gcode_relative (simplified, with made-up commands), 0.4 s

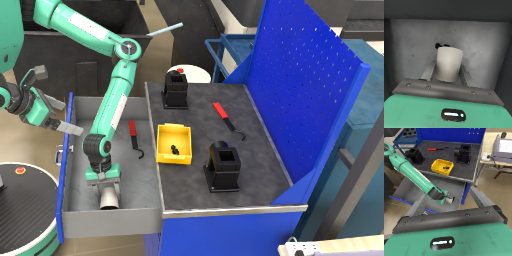R 597 -117 1148, 36 70 -62, 90 -44 1, 110. L 619 23 719, 29 -7 -95, -81 -54 -21, 57. Camera 1199 -718 1809, -31 72 -62, 87 48 13

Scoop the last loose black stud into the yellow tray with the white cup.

T1 G91 G1 X0.1 Y-0.5 Z-0.1
T2 G91 G1 X-2.5 Y5.2 Z5.9 A0.4 B0.6 C-1.6 S47.7
